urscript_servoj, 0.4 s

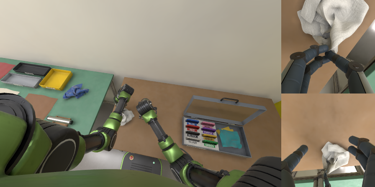R joints -42 2 98 -25 -68 -132, 449 62 1003, 0 9 -100, -100 4 0, 85, tips 0 -52 145, 12 50 146, -12 50 147. L joints -4 9 78 -37 -104 -68, 492 256 933, 0 0 -100, -37 93 0, 0, tips 0 2 144, 12 -8 146, -12 0 145. Torso joints 833. Base. Camera 101 14 1825, 52 10 -85, 19 -98 0
servoj([-0.7324, 0.0406, 1.7087, -0.4439, -1.1944, -2.2959]) # right
rq_move(84) # right
set_thumb([0.000, -0.052, 0.145]) # right
set_index([0.012, 0.050, 0.146]) # right
set_middle([-0.012, 0.050, 0.147]) # right
servoj([-0.0722, 0.1582, 1.3664, -0.6391, -1.8142, -1.1846]) # left
rq_move(255) # left
set_thumb([0.000, 0.002, 0.144]) # left
set_index([0.012, -0.008, 0.146]) # left
set_middle([-0.012, 0.000, 0.145]) # left
set_torso([0.833])
set_base([0.000, 0.000, 0.0000])

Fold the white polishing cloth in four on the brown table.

rq_move(83) # right
set_thumb([0.000, -0.051, 0.146]) # right
set_index([0.012, 0.050, 0.147]) # right
servoj([-0.1042, 0.1140, 1.4930, -0.6853, -1.7615, -1.3900]) # left
set_thumb([0.000, -0.023, 0.126]) # left
set_index([0.012, 0.015, 0.134]) # left
set_middle([-0.012, 0.018, 0.133]) # left
